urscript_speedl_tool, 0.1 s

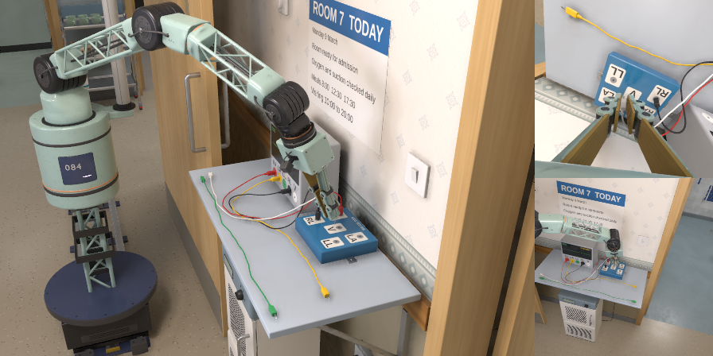R 157 766 1285, 35 93 8, -55 13 83, 12. Camera 883, -1 46 89, 100 2 0

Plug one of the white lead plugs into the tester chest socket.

speedl(in_tool([-0.029, 0.032, 0.076, -0.19, -0.37, 0.32]), a=5)
rq_move(255)
